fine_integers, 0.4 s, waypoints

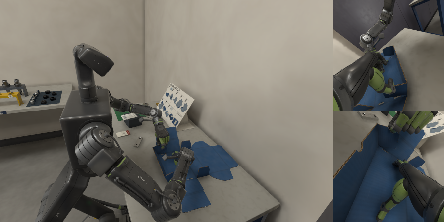R 435 -20 797, 1 2 -100, 18 98 2, 96, tips 14 -37 105, 21 130 107, 4 131 108, -13 130 105, -31 124 84. L 361 70 890, 1 -31 -95, -3 95 -31, 29, tips 16 -17 107, 16 -78 107, 6 -43 74, -10 -40 66, -22 -39 60. Base. Camera 97 -727 1569, 30 84 -45, 95 -31 5
43545,-2004,79671,2848,31175,333,9600,1431,-3683,10494,2118,12991,10735,381,13140,10780,-1283,13047,10463,-3059,12421,8445,36069,6977,89025,-519,30971,-4866,2864,1596,-1666,10675,1621,-7756,10727,601,-4306,7423,-997,-4022,6603,-2161,-3919,5999,0,0,0

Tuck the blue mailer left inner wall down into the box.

43217,-2423,78144,2823,31398,-560,9600,1523,-3709,10416,2120,12983,10742,328,12564,11342,-1280,13061,10454,-3086,12507,8314,40409,7060,87864,-500,30984,-4863,2907,1153,-1557,10591,1539,-7763,10792,597,-4269,7395,-998,-4019,6572,-2140,-3918,6000,7,-4,1
